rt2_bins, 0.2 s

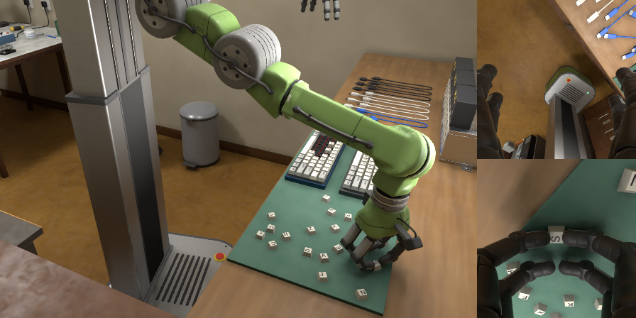R 576 -348 812, -3 5 -100, -86 -52 0, 11, tips 18 -13 131, 18 14 131, -18 10 130, -18 -9 131. L 424 476 1116, 0 0 -100, 56 -83 0, 126, tips 18 74 147, 18 -74 147, -18 -74 147, -18 74 147. Base. Camera 429 -938 1378, -17 84 -52, 98 20 0

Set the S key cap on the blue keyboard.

0 128 128 128 128 128 128 231 128 128 128 128 128 127 128 125 128 128 131 128 128 128 128 128 128 128 0 128 128 128 128 128 128 128 128 128 128 128 128 128 128 128
